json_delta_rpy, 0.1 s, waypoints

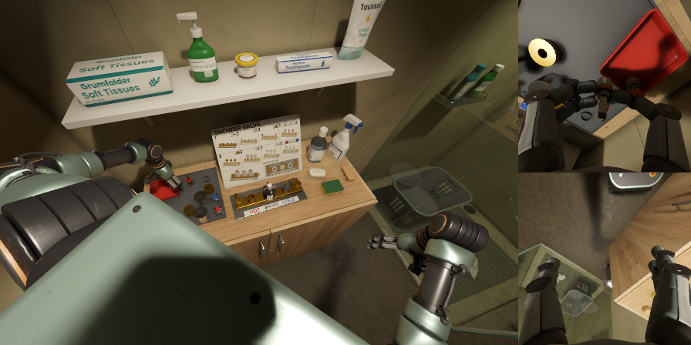R 461 -256 1013, 0 0 -100, 0 100 0, 126, tips 0 -75 146, 12 74 147, -12 74 147. L 295 617 933, 0 -1 -100, 5 100 -1, 17, tips 0 18 129, 12 -17 131, -12 -16 131. Base. Head 32 54. Camera 115 41 1661, 50 31 -81, 53 -85 0

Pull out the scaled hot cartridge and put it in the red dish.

{"right": {"position": {"x": 0.1, "y": -1.1, "z": -0.3}, "rotation": {"roll": 0.0, "pitch": -0.1, "yaw": 0.0}}, "left": {"position": {"x": -9.7, "y": 26.9, "z": -4.0}, "rotation": {"roll": 0.4, "pitch": 0.3, "yaw": 1.5}, "grip": 0.02, "thumb": {"thumb_x": 0.0, "thumb_y": -5.6, "thumb_z": -2.6}, "index": {"index_x": 0.0, "index_y": 5.8, "index_z": -3.0}, "middle": {"middle_x": 0.0, "middle_y": 4.9, "middle_z": -2.6}}, "base": {"forward": 0.2, "left": 0.6, "turn_left": -0.1}, "head": {"pan": -0.2, "tilt": 0.0}}
